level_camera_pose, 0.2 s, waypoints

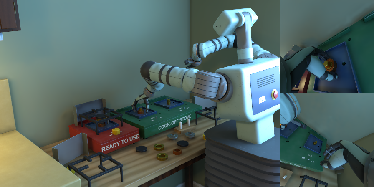R 253 453 1779, 0 100 0, -34 0 94, 16, tips 12 25 104, 20 54 105, 5 53 105. L -21 626 1776, -2 100 0, 94 2 -34, 53, tips 13 -6 104, 19 -72 105, 5 -72 105. Base. Camera 724, -1 28 96, 100 4 0
R563613695500600500466500594016t500500500i500500500m500500500 L495656694498600500594502466053t500500500i500500500m500500500 B500500500

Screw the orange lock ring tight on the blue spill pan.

Rt500499500 L495656694499600500594501466043t500494500i501505500m500505500
